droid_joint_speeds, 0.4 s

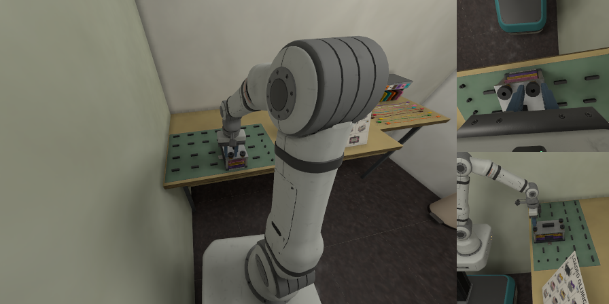R joints -11 11 118 0 51 -171, 478 82 954, 0 0 -100, -3 100 0, 32. Torso joints 423. Camera 4 142 1456, 69 -7 -72, -10 -99 0

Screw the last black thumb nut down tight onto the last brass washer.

[0.00, 0.00, 0.00, 0.00, 0.00, -0.01, 0.86, 0.000]
